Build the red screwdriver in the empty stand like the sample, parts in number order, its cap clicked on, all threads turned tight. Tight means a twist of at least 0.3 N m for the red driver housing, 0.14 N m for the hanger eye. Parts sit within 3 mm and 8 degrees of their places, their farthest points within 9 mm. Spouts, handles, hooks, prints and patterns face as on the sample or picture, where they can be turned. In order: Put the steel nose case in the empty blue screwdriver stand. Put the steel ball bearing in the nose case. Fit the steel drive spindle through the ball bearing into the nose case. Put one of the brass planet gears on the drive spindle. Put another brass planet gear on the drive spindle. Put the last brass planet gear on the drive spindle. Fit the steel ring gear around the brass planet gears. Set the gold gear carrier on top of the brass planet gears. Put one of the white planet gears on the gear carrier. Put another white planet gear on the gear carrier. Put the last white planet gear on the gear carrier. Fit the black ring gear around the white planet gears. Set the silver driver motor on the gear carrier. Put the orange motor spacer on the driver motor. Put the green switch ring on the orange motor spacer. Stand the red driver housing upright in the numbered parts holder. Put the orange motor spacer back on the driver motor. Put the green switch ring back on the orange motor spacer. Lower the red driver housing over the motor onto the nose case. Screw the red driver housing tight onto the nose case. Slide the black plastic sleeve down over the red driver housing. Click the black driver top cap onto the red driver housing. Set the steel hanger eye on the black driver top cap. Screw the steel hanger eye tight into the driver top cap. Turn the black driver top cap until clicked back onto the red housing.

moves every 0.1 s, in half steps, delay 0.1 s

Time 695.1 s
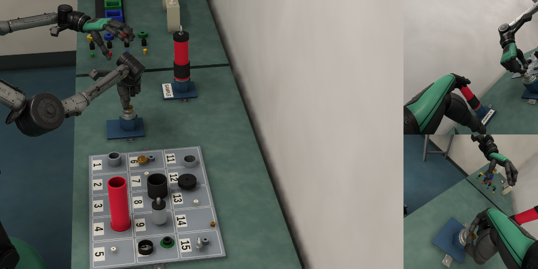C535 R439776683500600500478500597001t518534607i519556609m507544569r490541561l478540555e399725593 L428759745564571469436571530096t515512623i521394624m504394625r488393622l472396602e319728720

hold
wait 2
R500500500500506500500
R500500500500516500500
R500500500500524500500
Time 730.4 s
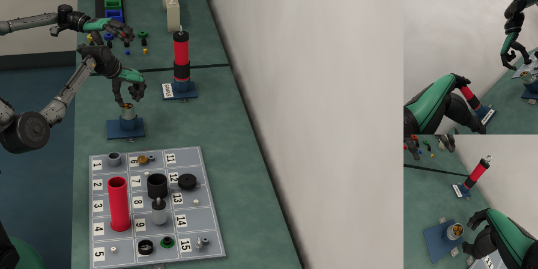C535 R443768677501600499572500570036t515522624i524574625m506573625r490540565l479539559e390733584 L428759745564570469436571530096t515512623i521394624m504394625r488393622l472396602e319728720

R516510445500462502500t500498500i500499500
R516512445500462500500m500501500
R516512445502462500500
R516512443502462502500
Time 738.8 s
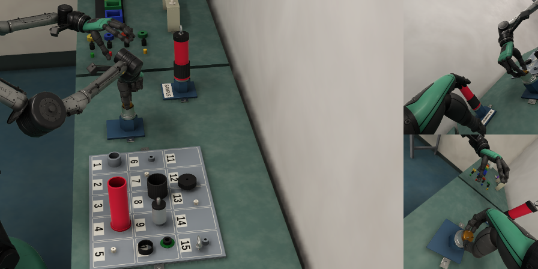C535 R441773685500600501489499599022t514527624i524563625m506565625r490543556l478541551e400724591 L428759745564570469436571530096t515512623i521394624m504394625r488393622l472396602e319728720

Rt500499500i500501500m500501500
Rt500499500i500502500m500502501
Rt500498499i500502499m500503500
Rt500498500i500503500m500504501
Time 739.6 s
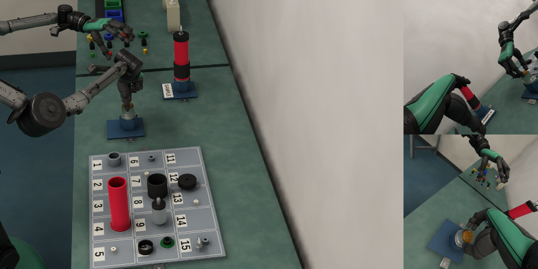C535 R441774685500600500489500599038t515520624i524572626m506574625r490541559l478540554e400724591 L428759745564571469436571530096t515512623i521394624m504394625r488393622l472396602e319728720

Rr500500504l500500502
Rm500498500l500500502
Rr500500502
hold
Rr500499501l501500501
R500492500r500499501l501500501
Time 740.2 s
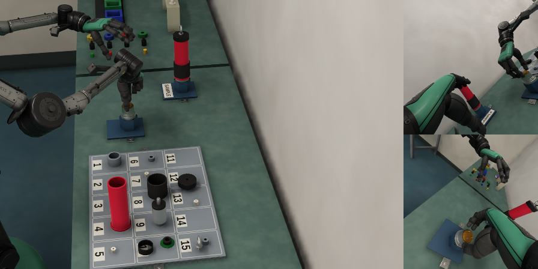C535 R441774685500600501489500599038t515520625i524573626m506573625r490541565l478539558e400724591 L428759745564571469436571530096t515512623i521394624m504394625r488393622l472396602e319728720

R500476500
R500464500
R500462500
R500472500
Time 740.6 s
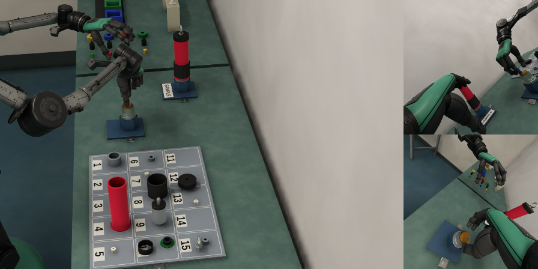C535 R441769685500600501489499599038t515520625i524573626m506573625r490540566l479539559e401723591 L428759745564570469436571530096t515512623i521394624m504394625r488393622l472396602e319728720

R500486500
R500496500
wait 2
Rt500499500i500502500
Rt500492501i499510502m499490495
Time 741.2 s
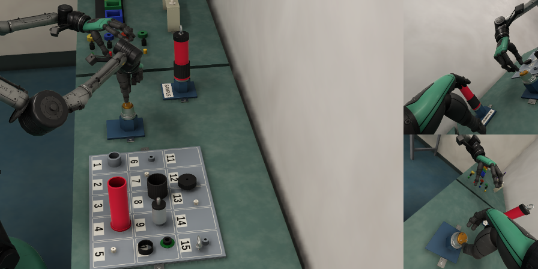C535 R441766685500600501489499599038t515520625i524573626m506573625r490540566l479539559e402723590 L428759745564570469436571530096t515512623i521394624m504394625r488393622l472396602e319728720

Rt500481501i496521501m499475477
Rt500473499i495526499m499474462
Rt500476497i494521496m499484460
hold
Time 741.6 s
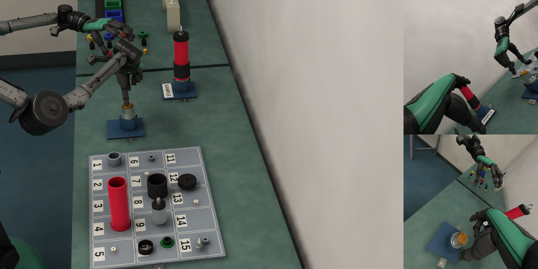C535 R441766685500600501489499599060t515497625i520599626m504546593r490540566l479539559e402723590 L428759745564570469436571530096t515512623i521394624m504394625r488393622l472396602e319728720

Ri496504498m501499489
Rm501500496
hold
R500496498t500508502i499498501m500500499
R502486488500504500500t500514502i500492501
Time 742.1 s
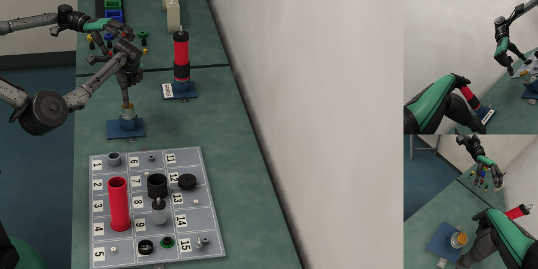C535 R441766685500600501489499599070t515488623i515602625m506544575r490540566l479539559e402723590 L428759745564571469436571530096t515512623i521394624m504394625r488393622l472396602e319728720

R507478476500510500500t500515500i500489500
R514484451500522500500t500511495i500490496
R519498431500530500500t500510489i500491490e495506428
R523514419500536500500t501511484i501489483
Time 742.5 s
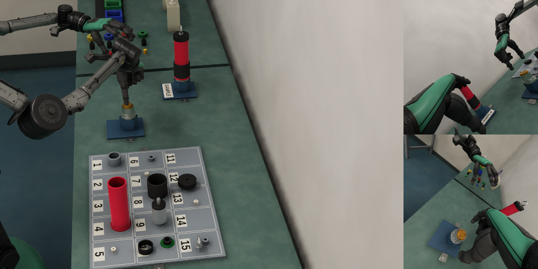C535 R442763680500600501496499600047t515505623i515590625m506543575r490540566l479539559e402723585 L428759745564570469436571530096t515512623i521394624m504394625r488393622l472396602e319728720

R525524417498536500500t501510487i501489486
R523530417498536502500t501511493i501490493
R525532417500538500500t501510498i501490499
R525532419500538500500t501510499i501495500
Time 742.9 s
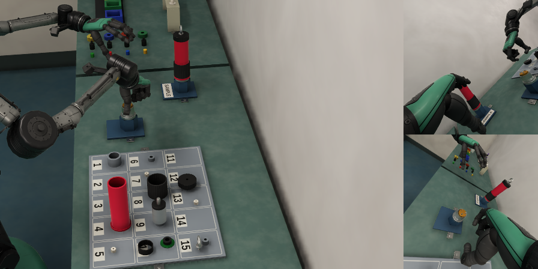C535 R447767663500600500522500598026t516518607i516575608m506543575r490540566l479539559e398725569 L428759745564570469436571530096t515512623i521394624m504394625r488393622l472396602e319728720

R523532419500536500500i501495500
R523532417498536500500t499495499i500498499m500500499
R525536417498536500500t499497499i500495498m500500497r500500498l500500499
R525538419500536500500t500500501i500498500m501500500r500500501l500500501
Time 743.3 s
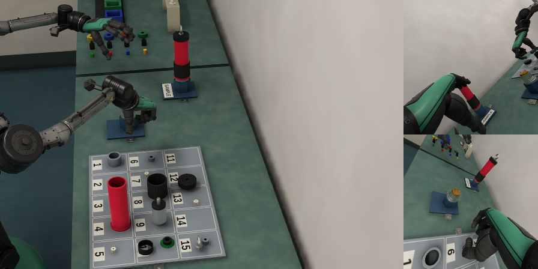C535 R452774646500600500547500588014t517526606i517568608m506543574r490540566l479539559e392725556 L428759745564570469436571530096t515512623i521394624m504394625r488393622l472396602e319728720

R523542421500536500500t501503501m500500501r500500501l500500501
R521550423498534500500t501504500
R520556433498530498500t500502499i500498499r500500499l500500499
R514552455498520498500i500499500r500500499l501500500
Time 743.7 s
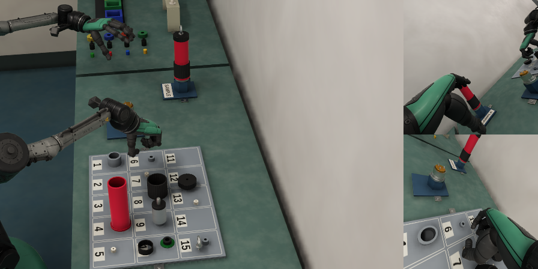C535 R457783630499600500567500574013t517526607i517566608m506543574r490540566l479539560e386725548 L428759745564570469436571530096t515512623i521394624m504394625r488393622l472396602e319728720

R507542478500510500500i500498500
R502524494i500501500r500500501
Ri500501500
hold
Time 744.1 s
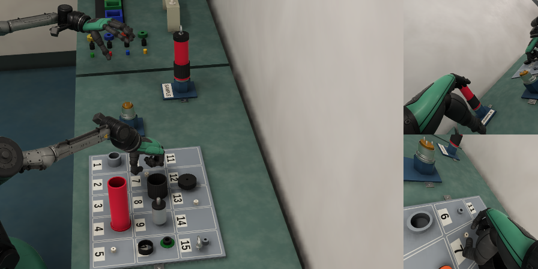C535 R459792624499600500574500567011t517528606i518565608m506543574r490540566l479539560e384726547 L428759745564571469436571530096t515512623i521394624m504394625r488393622l472396602e319728720

hold
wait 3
R504510500
R506522500
R504526500
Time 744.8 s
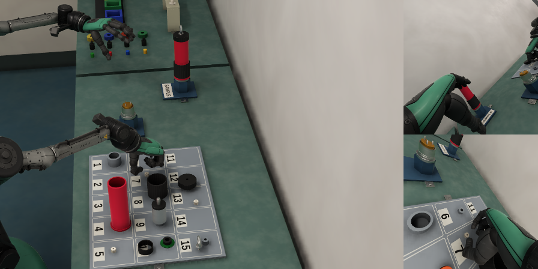C535 R459792624500600500574500567012t517528606i518566608m506543574r490540566l479539560e384727548 L428759745564571469436571530096t515512623i521394624m504394625r488393622l472396602e319728720

R500522500
R500514500500500498500
R500506500
hold
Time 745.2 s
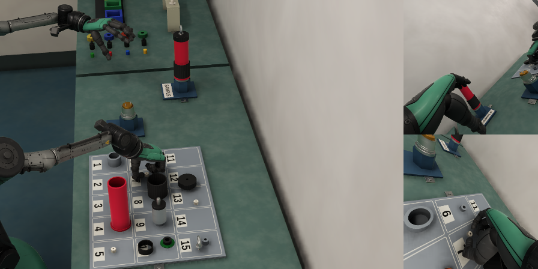C535 R460797624500600500574500567012t517528606i518566608m506543574r490540566l479539560e383728550 L428759745564571469436571530096t515512623i521394624m504394625r488393622l472396602e319728720

hold
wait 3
Rt500504500i500495500
hold
Rt501504500i501495500
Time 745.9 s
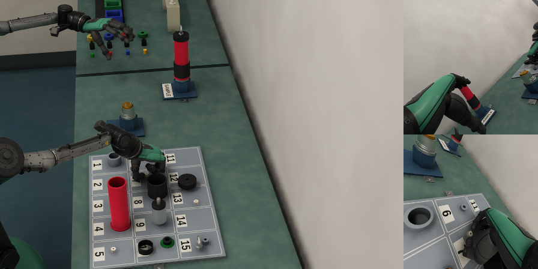C535 R460797624500600500574500567009t517530606i518563608m506543574r490540566l479539560e383728550 L428759745564571469436571530096t515512623i521394624m504394625r488393622l472396602e319728720

Ri501495500
Rt500502500i500495500
Rt500502500i500495500
Rt500503500i501495500
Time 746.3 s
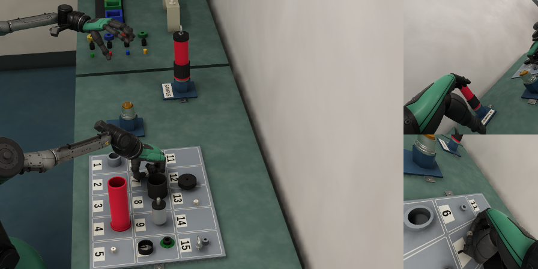C535 R460797624500600500574500567003t518533606i518558608m506543574r490540566l479539560e383728550 L428759745564571469436571530096t515512623i521394624m504394625r488393622l472396602e319728720

Rt500500499i500499499r500500499
Rt500501499i500498498m500500498r500500497l500500498
Rt500502499i500497498m500500497
Rm500500497r500500497l500500497
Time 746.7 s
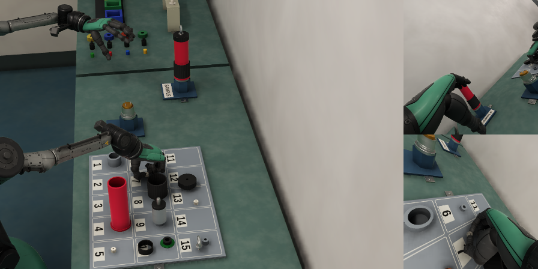C535 R460797624500600500574500567002t517533606i519556608m506543573r490540565l479539559e383728550 L428759745564571469436571530096t515512623i521394624m504394625r488393622l472396602e319728720

Rm500500497r500500497
Rm500500497r500501498l500501498
Rr500501498
hold
R498490504
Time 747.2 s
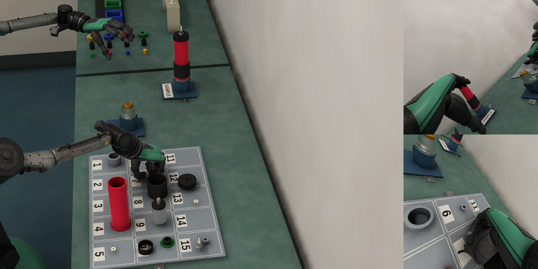C535 R460797624500600500574500567001t517534606i518556608m506544569r490541561l479540556e383728550 L428759745564570469436571530096t515512623i521394624m504394625r488393622l472396602e319728720

R498472508
R493454526
R488440554
R481438581
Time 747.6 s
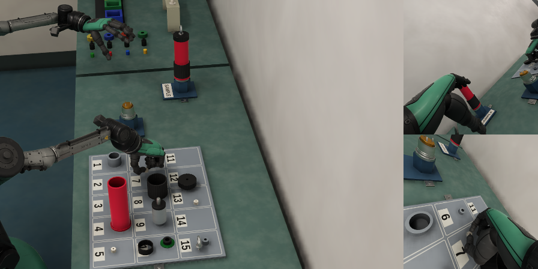C535 R459792626500600500574500567001t517534606i519556608m506543568r490541561l479540555e384727549 L428759745564571469436571530096t515512623i521394624m504394625r488393622l472396602e319728720

R477444591
R476452597
R476454597
R476458599500498500500
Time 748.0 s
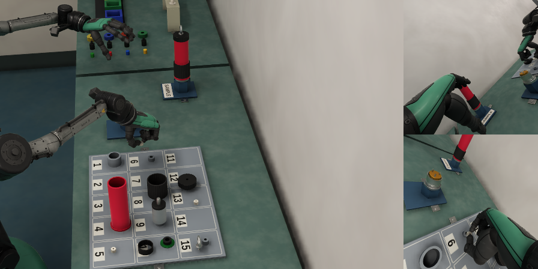C535 R455781643500600500574500567001t517534606i519556608m506543568r490541561l479540555e386731558 L428759745564571469436571530096t515512623i521394624m504394625r488393622l472396602e319728720

R476458599
R476460599
R476464599
R476472597
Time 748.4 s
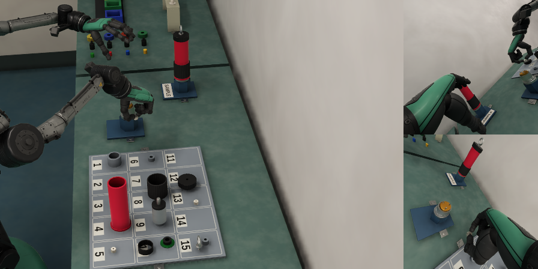C535 R450772664500600500574500568001t517534606i519556608m506543568r490541561l479540555e390733574 L428759745564571469436571530096t515512623i521394624m504394625r488393622l472396602e319728720

R476484597
R481502577
R488520546
R495524516
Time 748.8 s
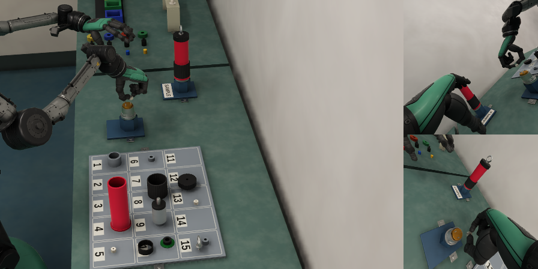C535 R445769683500600500574500568001t517534606i519556608m506543568r490541561l479540555e391733590 L428759745564571469436571530096t515512623i521394624m504394625r488393622l472396602e319728720

R500514502
hold
hold
hold
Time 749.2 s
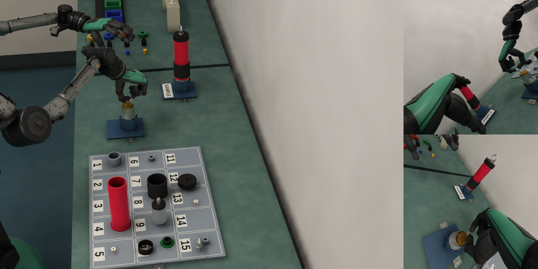C535 R445772685500600500574500568001t517534606i519556608m506543568r490541561l479540555e390733592 L428759745564571469436571530096t515512623i521394624m504394625r488393622l472396602e319728720

hold
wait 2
R498500498
R498502496
R498508496
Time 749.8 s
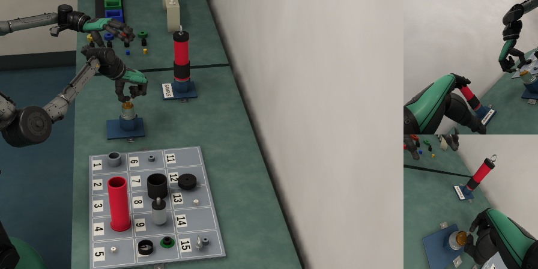C535 R444772685500600500573500568001t517534606i519556608m506543568r490541561l479540555e390733591 L428759745564571469436571530096t515512623i521394624m504394625r488393622l472396602e319728720

R500510498
R500508500
hold
hold
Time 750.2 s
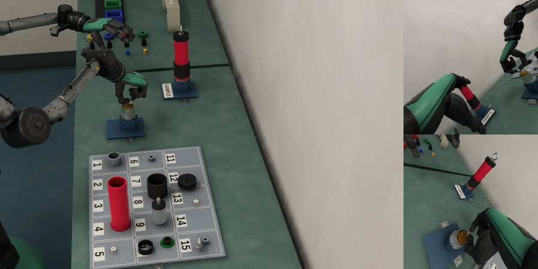C535 R444774685500600500574500568001t517534606i519556608m506543568r490541561l479540555e389733591 L428759745564571469436571530096t515512623i521394624m504394625r488393622l472396602e319728720

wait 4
R500504500
R500506500
hold
hold
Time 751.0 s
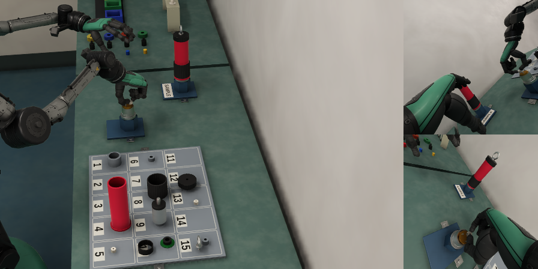C535 R444775685500600500574500568001t517534606i519556608m506543568r490541561l479540555e389733591 L428759745564571469436571530096t515512623i521394624m504394625r488393622l472396602e319728720

hold
hold
Rt501502499l500500499
R500498500
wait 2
